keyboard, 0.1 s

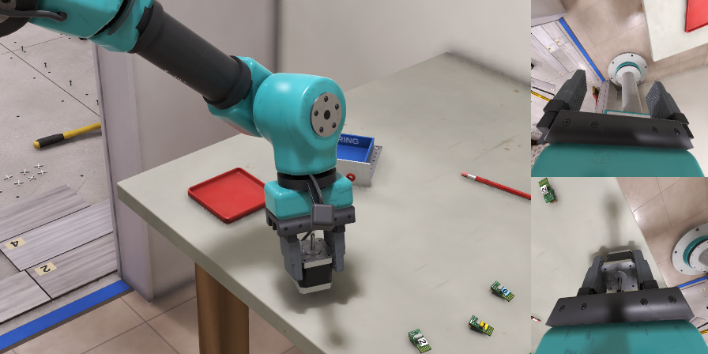R 59 660 841, 9 96 -25, -95 1 -31, 42. L -194 497 1252, 0 100 0, 9 0 -100, 94. Camera 1478, 0 54 84, 100 0 0

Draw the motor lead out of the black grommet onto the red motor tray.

R> a10 r3 w11 e9 x11
